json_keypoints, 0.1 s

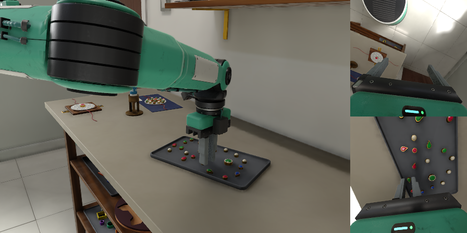R 489 -558 842, 0 0 -100, 100 -7 0, 17. L 426 390 1112, 0 0 -100, 0 100 0, 110. Base. Camera -57 -948 1174, 70 64 -32, 67 -74 0
{"right": {"points": [489.9, -558.6, 961.9, 470.9, -557.0, 842.0, 508.0, -559.4, 841.9]}, "left": {"points": [426.5, 389.6, 1232.3, 426.3, 454.6, 1112.2, 426.4, 324.6, 1112.3]}, "base": [0.0, 0.0, 0.000]}

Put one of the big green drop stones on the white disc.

{"right": {"points": [488.4, -569.7, 953.0, 469.5, -568.6, 833.1, 506.6, -571.1, 833.0]}, "left": {"points": [426.5, 389.7, 1232.2, 426.3, 454.7, 1112.1, 426.5, 324.7, 1112.2]}, "base": [0.1, -0.2, 0.000]}
